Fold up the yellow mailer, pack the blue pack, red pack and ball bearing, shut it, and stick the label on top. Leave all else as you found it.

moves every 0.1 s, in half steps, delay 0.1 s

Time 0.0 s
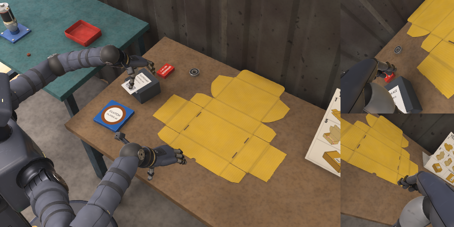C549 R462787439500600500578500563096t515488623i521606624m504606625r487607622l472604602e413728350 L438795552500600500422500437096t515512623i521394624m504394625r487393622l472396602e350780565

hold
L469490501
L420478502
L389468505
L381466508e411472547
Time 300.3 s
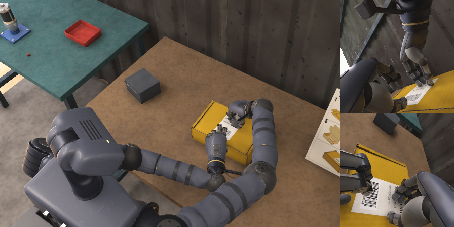C549 R529814503496600506446493584024t515528624i521566626m504567626r487567622l472569609e534753405 L515809484517556581501582443021t515471625i524435626m507435625r490460566l479461560e431792455

L476450508497540504500e426492589
L446456541495542507500e393480611
Rt500497500 L417472567492542513500e358472615
L405478579489542514500e336458603
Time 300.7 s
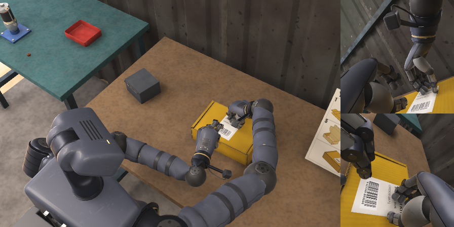C549 R529814503496600506446493584023t515528625i521566626m504567626r487567622l472569609e534753405 L509801486535559573483580443021t515471625i524435626m506435625r490460566l479461560e415791472

R498510498500502500500 L405480581489542514500e331438586
R495494493500508500500 L407482579489542514500e330420566
R489478484500514500500t501498500 L409482578489540514500e336412543
R478476472502526500500t501500500 L417484567492536513500e360410522
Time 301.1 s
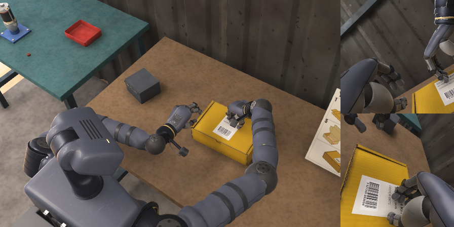C549 R528814502497600505448494585025t514526624i521566626m504567626r487567622l472569609e536752403 L489797503548569554456573447021t515471625i524435626m506435625r490460566l479461560e378778492

R468488460500538500500t500501500e539438452 L427486556492532511500
R465498455500540500500t500502500e528424466 L439488548492526509500
R468508462502534502500 L465492528495514505500
R475520471500528502500
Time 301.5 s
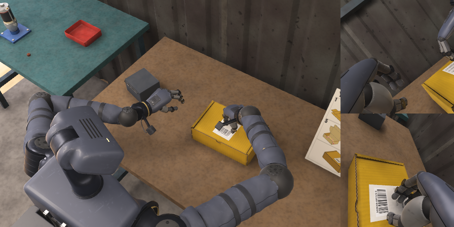C549 R522810495499600506471494596025t515526624i521566626m504567626r487567622l472569609e543740395 L473794515553576538438565456021t515471625i524435626m506435625r490460566l479461560e352760494

R488522486500516502500 L504500503
R497522495
R500514500 L500500500
hold
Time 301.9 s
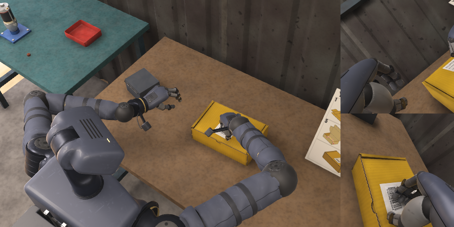C549 R519814491499600507484493598024t515527624i521566626m504567626r487567622l472569609e544736393 L471794516553577536437564456021t515471625i524435626m506435625r490460566l479461560e351759494

R500510500
hold
hold
Rt501500500
L502502500
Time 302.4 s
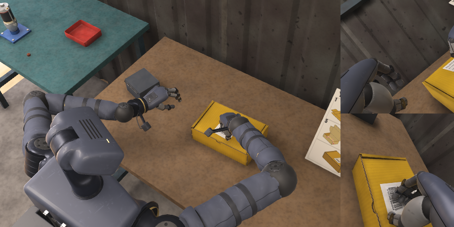C549 R519814491499600507484493598024t514528624i521566626m504567626r487567622l472569609e544736394 L471794516553577536437564456021t515471625i524435626m506435625r490460566l479461560e351759494

L504502501
hold
Rt502500501
hold
Rt502499501i500501500r500501500l500501500
R502492500t502489500i500510500m500509500r500509500l500509500 L498500502t500508500i500491500m500491501
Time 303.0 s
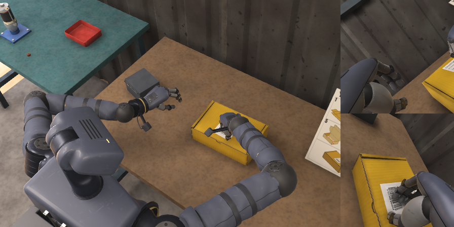C549 R519814491499600507484493598024t515528625i521566626m504567626r487567622l472569609e544736394 L472794516553577536437564456021t515471625i524435626m506435625r490460566l479461560e351759494

R502466500t502478500i500518500m500517500r500516500l500516500e503480492 L491496503t500517500i500483500m500483501
R521448483502498500500t500472499i500524500m500524500r500522500l500519500e516474468 L489492504t500517500i500483500m500483500
R551452454504494501500t499482499r500518500l501514499e529482436 L487490502t500511499
R574462434506492503500e535496415 L488490500
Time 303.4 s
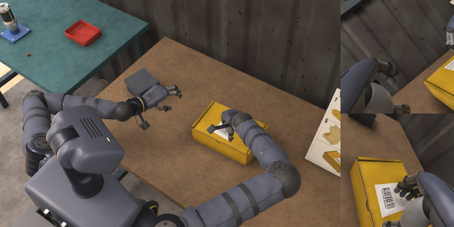C549 R522807488499600507482493598067t516505625i521587626m504586626r487586622l472588609e545733390 L470793517553577536437564456052t515487625i524419626m507419626r490460566l479461560e349758494

R582470427506492503500t499499500l500504498 L490492500
R584474427504490501500 L489492504t500501500
R584478427504490501500 L487492504
R582476427504490503500 L485492504
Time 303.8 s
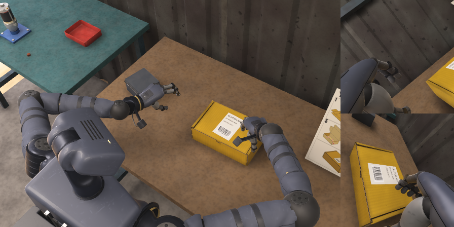C549 R540801472497599511476488596076t515501624i521592626m504592626r487593622l473591609e552734370 L467791517553577536437564456057t515489624i524417626m507417625r490460566l479461560e347757493

R582476427504490503500e507514424 L487492502
R584476427506490501500e502506431 L487492502
R584476427506492501500 L487492502
R560484445502494502500 L491496503
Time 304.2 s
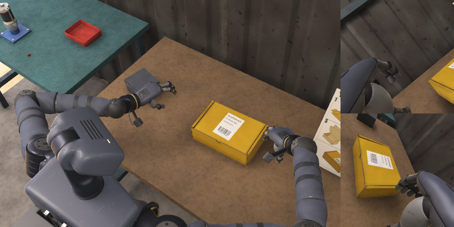C549 R558795456495599516469484594076t515501624i521592626m504592626r487593622l473590609e554738352 L464789518553577536437564456057t515490624i524417626m507417625r490460566l479461560e344755492

R524494478
R504500499
hold
hold
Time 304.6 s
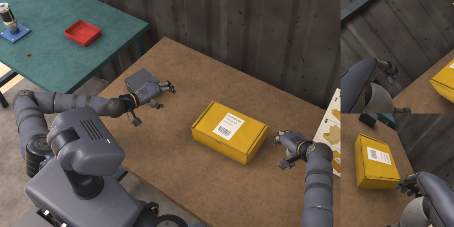C549 R564793451494599516467483593076t515501624i521592626m504592626r487593622l473590609e554739347 L464789518553577536437564456057t515490624i524417626m507417625r490460566l479461560e343754492

hold
L498498498
L498498498
hold
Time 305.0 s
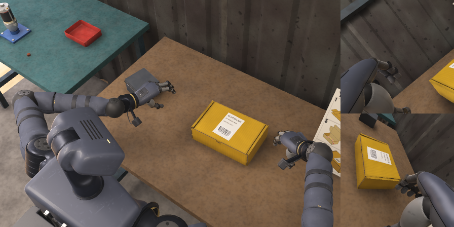C549 R564793451494599516467483593076t515501624i521592626m504592626r487593622l473590609e554739347 L463789518553577536437564456057t515490624i524417626m507417625r490460566l479461560e343754492

hold
hold
hold
hold
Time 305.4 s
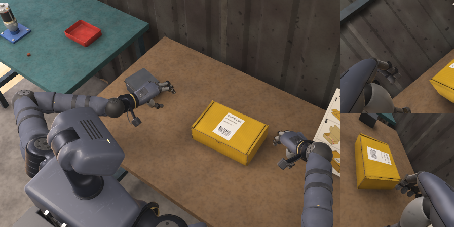C549 R563793451494599516467483593076t515501624i521592626m504592626r487593622l473590609e554739347 L463789518553577536437564456057t515490624i524417626m507417625r490460566l479461560e342754492

hold
hold
hold
hold
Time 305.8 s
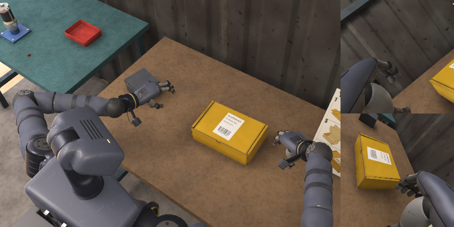C549 R563793451494599516467483593076t515501624i521592626m504592626r487593622l473590609e554739347 L463789518553577536437564456057t515490624i524417626m507417625r490460566l479461560e342754492

done
